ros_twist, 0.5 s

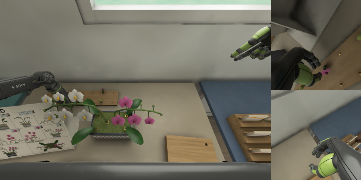R 430 -366 435, -2 55 -83, 44 -74 -50, 25, tips 15 27 124, 23 67 125, 6 67 125, -10 40 66, -21 39 60. L 451 392 82, 52 -26 -81, 84 -1 54, 16, tips 15 -31 124, 24 -62 125, 6 -63 125, -10 -40 66, -21 -39 60. Base. Head 0 54. Camera 95 0 685, 58 0 -81, 0 -100 0

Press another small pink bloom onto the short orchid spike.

right_twist: {linear: {x: 0.000, y: 0.000, z: 0.000}, angular: {x: 0.00, y: 0.00, z: 0.00}}
right_gripper: {position: 0.025}
right_thumb: {thumb_x: 0.000, thumb_y: 0.000, thumb_z: 0.000}
right_index: {index_x: 0.000, index_y: 0.000, index_z: 0.000}
right_middle: {middle_x: 0.000, middle_y: 0.000, middle_z: 0.000}
right_ring: {ring_x: 0.000, ring_y: 0.000, ring_z: 0.000}
right_little: {little_x: 0.000, little_y: 0.000, little_z: 0.000}
left_twist: {linear: {x: 0.030, y: -0.014, z: -0.045}, angular: {x: 0.00, y: 0.00, z: 0.02}}
left_gripper: {position: 0.016}
left_thumb: {thumb_x: 0.000, thumb_y: 0.000, thumb_z: 0.000}
left_index: {index_x: 0.000, index_y: 0.000, index_z: 0.000}
left_middle: {middle_x: 0.000, middle_y: 0.000, middle_z: 0.000}
left_ring: {ring_x: 0.000, ring_y: 0.000, ring_z: 0.000}
left_little: {little_x: 0.000, little_y: 0.000, little_z: 0.000}
cmd_vel: {linear: {x: 0.000, y: 0.000}, angular: {z: 0.000}}
head: {pan: 0.00, tilt: 0.00}
